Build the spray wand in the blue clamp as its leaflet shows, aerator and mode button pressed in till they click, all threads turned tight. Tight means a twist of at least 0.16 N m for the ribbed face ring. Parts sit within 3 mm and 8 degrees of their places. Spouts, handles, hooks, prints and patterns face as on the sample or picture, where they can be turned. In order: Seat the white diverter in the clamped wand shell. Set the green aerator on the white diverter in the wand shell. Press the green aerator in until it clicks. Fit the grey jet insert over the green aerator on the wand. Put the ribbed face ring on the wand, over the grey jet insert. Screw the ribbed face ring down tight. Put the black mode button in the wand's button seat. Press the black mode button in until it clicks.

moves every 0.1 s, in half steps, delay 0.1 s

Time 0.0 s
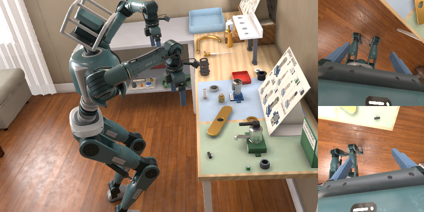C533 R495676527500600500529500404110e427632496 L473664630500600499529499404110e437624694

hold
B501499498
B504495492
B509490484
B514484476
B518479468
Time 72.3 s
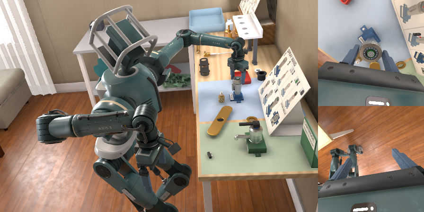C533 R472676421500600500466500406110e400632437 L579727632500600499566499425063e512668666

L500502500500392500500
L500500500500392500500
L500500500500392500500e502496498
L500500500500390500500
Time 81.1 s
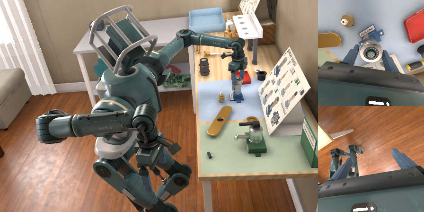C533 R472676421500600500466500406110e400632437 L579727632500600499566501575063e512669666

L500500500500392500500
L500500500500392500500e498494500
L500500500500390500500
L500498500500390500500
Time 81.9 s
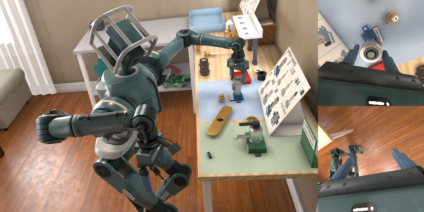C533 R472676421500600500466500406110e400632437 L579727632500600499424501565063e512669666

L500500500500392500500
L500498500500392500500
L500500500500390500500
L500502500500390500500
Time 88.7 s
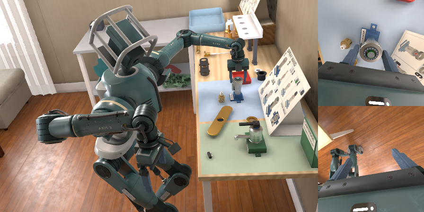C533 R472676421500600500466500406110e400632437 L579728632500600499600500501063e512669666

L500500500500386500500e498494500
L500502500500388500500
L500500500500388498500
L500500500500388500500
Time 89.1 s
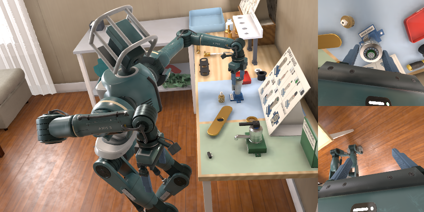C533 R472676421500600500466500406110e400632437 L579728632500600499568501574063e512668666

L500500500500400500500
L500500500500422500500
L500500500500450500500
L500500500500476500500
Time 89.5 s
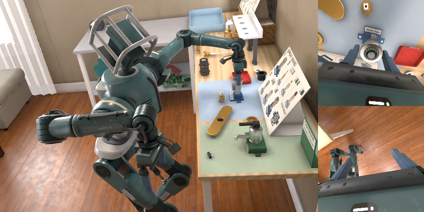C533 R472676421500600500466500406110e400632437 L579728632500600499503501600063e512669666

L500500500
hold
L500500500500502500485
hold
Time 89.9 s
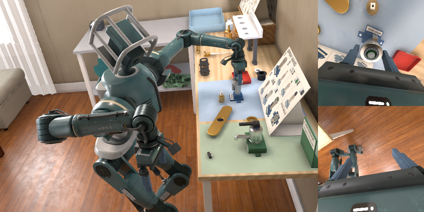C533 R472676421500600500466500406110e400632437 L579728632500600499492501600063e512669666

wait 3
L500500498500500500492
hold
hold
L500500498500546500500e498492500
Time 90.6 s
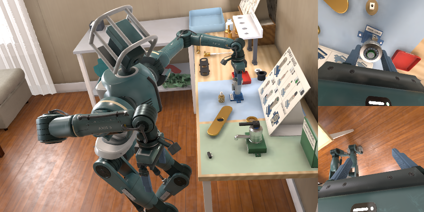C533 R472676421500600500466500406110e400632437 L579728632500600499493501600055e512669666

L500500498500592500500
L500500498500612500500
L500500498500614500500
L500500498500614500500
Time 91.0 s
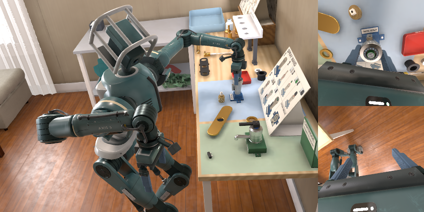C533 R472676421500600500466500406110e400632437 L579728632500600499552501585055e512668666

L500500498500614500500
L500500500500614500500
L500500500500614500500e498494500
L500500498500614500500
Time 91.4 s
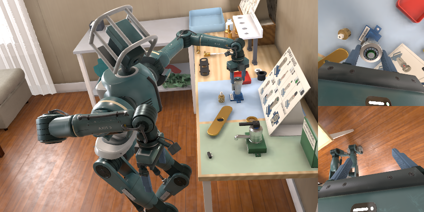C533 R472676421500600500466500406110e400632437 L579728632500600499598500519055e512669666

L500500498500614500500
L500500498500614500500
L500500500500612500500
L500500500500592500500
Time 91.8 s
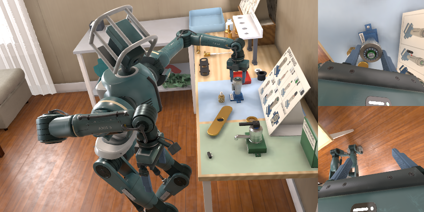C533 R472676421500600500466500406110e400632437 L579728632500600499581499442056e512669666

L500500500500570500500
L502500500500540498500
hold
L500500498500506500500
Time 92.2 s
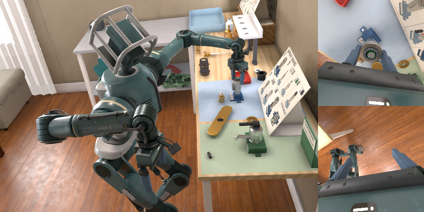C533 R472676421500600500466500406110e400632437 L579728632500600499552499415056e512669666

hold
L500500498500504500511
hold
hold
hold
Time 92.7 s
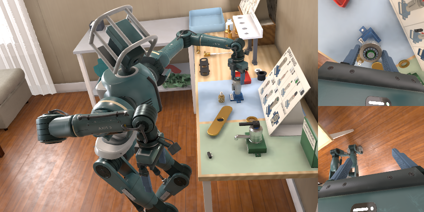C533 R472676421500600500466500406110e400632437 L579728632500600499551499414065e512669666

hold
hold
hold
L500476502
L498452498500500500492
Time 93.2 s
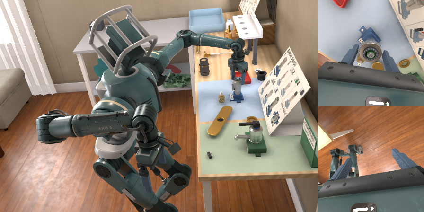C533 R472676421500600500466500406110e400632437 L579728632500600499550499414066e512669666

L486440476500502498500
L469444451500506498500e496486502
L455458429500508496500e498486500
L447474412500508496500e505484494
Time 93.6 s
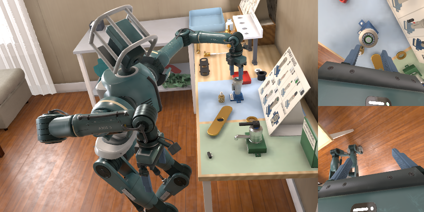C533 R472676421500600500466500406110e400632437 L575716625502600499548498412058e511667666

L443492404502508496500
L444502400500508496500
L446512398500508496500
L448518400500508498500
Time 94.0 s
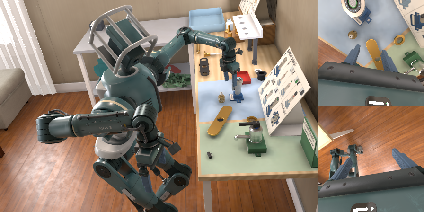C533 R472676421500600500466500406110e400632437 L563714605505600500543498410058e514664664

L450524400500508498500
L450526400500508496500e547474449
L450528400500508496500e550470439
L450528400500508496500
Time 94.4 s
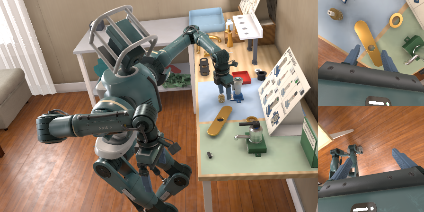C533 R472676421500600500466500406110e400632437 L552719583508600502537499407058e523660655

L452530403500508498500
L452530403500510498500
L450530400500510496500
L450528400500508496500e542486386
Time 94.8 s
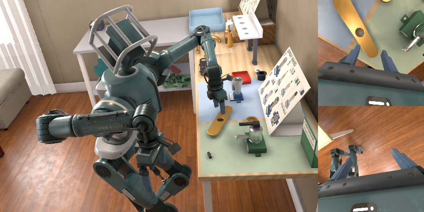C533 R472676421500600500466500406110e400632437 L542725563510599502531499405058e535656638

L452528401500508496500
L452528401500508496500
L452528401500508498500
L452528403500508498500
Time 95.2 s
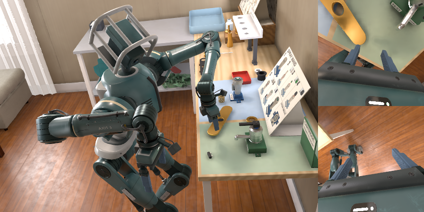C533 R472676421500600500466500406110e400632437 L532732541514599503526500403058e543655612

L453528409500506496500
L458526415500506496500e489512394
L467524428500506498500
L473524445500506498500
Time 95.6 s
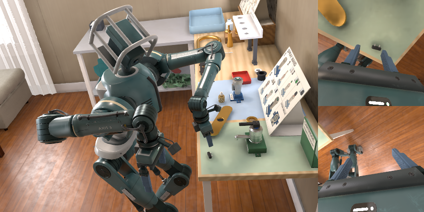C533 R472676421500600500466500406110e400632437 L522737522516599504521500402058e543658588

L484522464
L492518479
L497510490
hold
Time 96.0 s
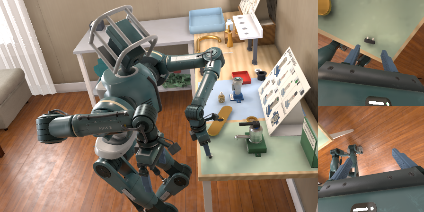C533 R472676421500600500466500406110e400632437 L519742515517599504520500402058e540661577

hold
hold
hold
L505522509500502500500
L511540515500504500500
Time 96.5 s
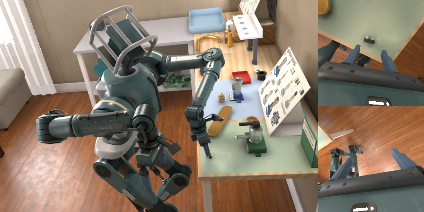C533 R472676421500600500466500406110e400632437 L519742515517599503520500402058e540662577

L511546515
L509540509
L506534503
L504530500
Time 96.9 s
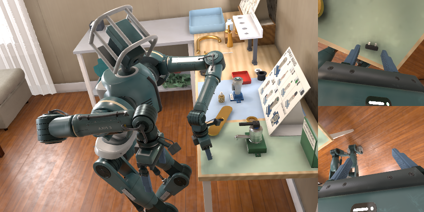C533 R472676421500600500466500406110e400632437 L522751518517599503518500402058e542666578

L502518500
hold
hold
L502506500500500500466
hold
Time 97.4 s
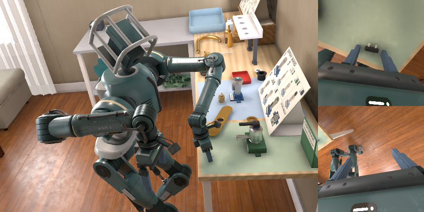C533 R472676421500600500466500406110e400632437 L522754518517599503518500402058e542668578

hold
hold
hold
hold
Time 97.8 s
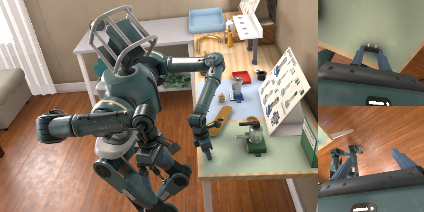C533 R472676421500600500466500406110e400632437 L522754518517599503518500402035e542668578

hold
hold
L502482502496492500500
L503458508490480499500
L517442528482458498500
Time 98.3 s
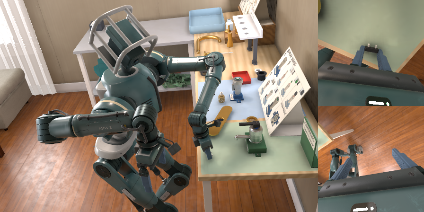C533 R472677421500600500466500406110e400632437 L522751518517599502522498402035e542668579

L535442552474438499500
L549452567468426503500e513474626
L553466574463420506500e504492637
L551476574463418510500e494504642
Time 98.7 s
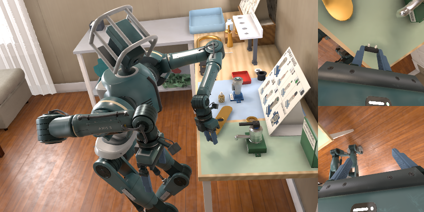C533 R472676421500600500466500406110e400632437 L528741528518598492557483419035e545661597

L549482573462418514500
L547486571462420516500
L545486569462420520500
L542486565463422524500
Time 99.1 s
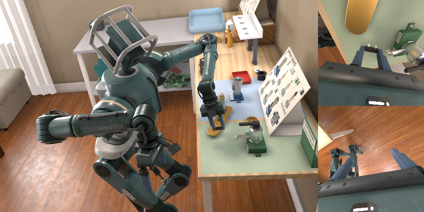C533 R472676421500600500466500406110e400632437 L540736545519594473595475480035e541665628

L538486564463422526500
L532488564463424530500e429522601
L528486563463426532500e424516591
L524484563462428536500
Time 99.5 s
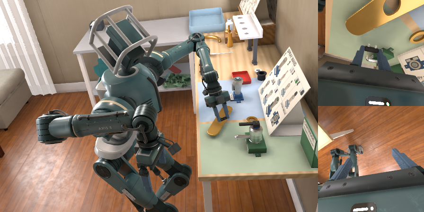C533 R472676421500600500466500406110e400632437 L547733559519589458592498539035e528671652

L520484562464428539500
L514484560464430543500
L510482559463432545500
L506484559461434548500
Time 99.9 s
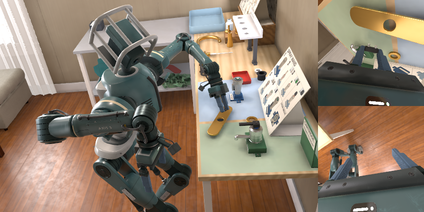C533 R472676421500600500466500406110e400632437 L551730572520581445556537574035e510674667

L504488559463438550500
L502490557462440554500
L502492557462442556500
L505496555464444559500e440510516
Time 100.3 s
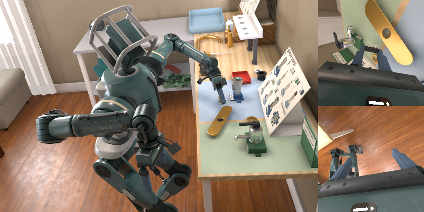C533 R472676421500600500466500406110e400632437 L552727584519571432499570572035e493676676

L507498553463446563500e453514511
L511498551463448565500
L511500551465452567500
L511502549465456569500
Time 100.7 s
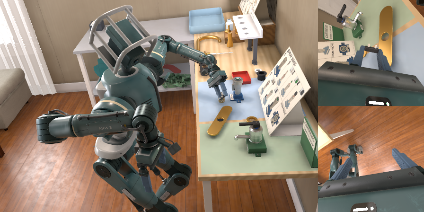C533 R472676421500600500466500406110e400632437 L554726596518559421443571540035e483678678

L513504550465456571500
L513504548464460573500
L513504546464462573500e504504498
L513506546466466575500e512504497
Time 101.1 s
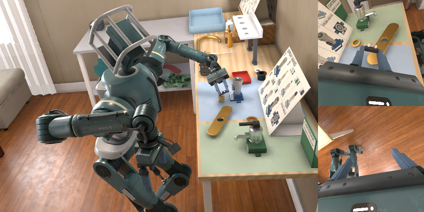C533 R472676421500600500466500406110e400632437 L556727606516545412407536501035e480678679

L513506546466470577500e521500496
L516506544468472579500e529496495
L516508544468476581500
L514508542468480581500
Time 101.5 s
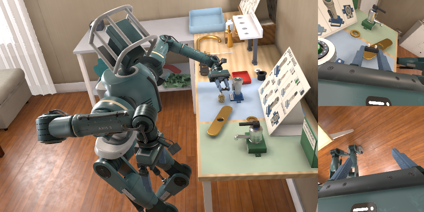C533 R472677421500600500466500406110e400632437 L559728616514531406405477478035e484678678

L514510542468482581500
L514512540469484583500
L514512540469488583500
L513514533472492580500
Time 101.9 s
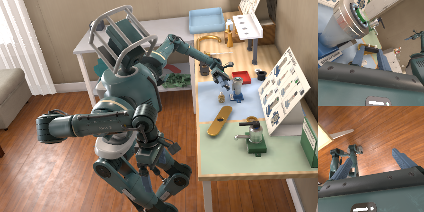C533 R472676421500600500466500406110e400632437 L562730625512515402440423481035e494677675

L511516529475496572500
L508518521480498560500e545526474
L505518515483500551500e532528479
L501514508486500537500
